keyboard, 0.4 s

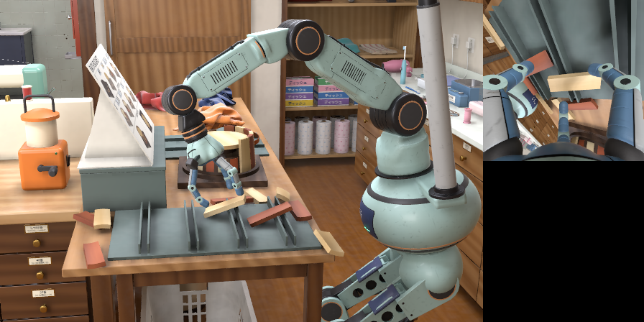R -44 549 1492, 42 91 -6, -63 34 70, 92, tips 0 -59 147, 44 26 147, -46 27 147. Base. Camera 633, 0 30 95, 100 0 0

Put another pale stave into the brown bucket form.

> d8 r5 w2 k4 q32 l6 x26 thumb 0 11 0 index -6 -3 0 middle 9 -5 0
